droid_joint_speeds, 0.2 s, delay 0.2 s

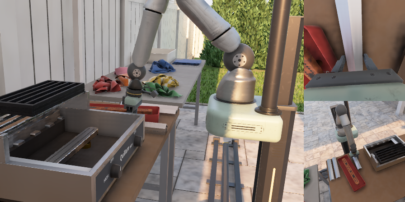R joints -1 40 3 126 -13 9 17, 455 25 4, 9 0 -100, 1 100 0, 58. Torso joints 574. Camera 111 1259 441, 20 -95 -26, -98 -21 3

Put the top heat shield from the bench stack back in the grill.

[0.00, -0.01, 0.00, 0.01, 0.00, 0.00, 0.00, 0.84, 0.000]
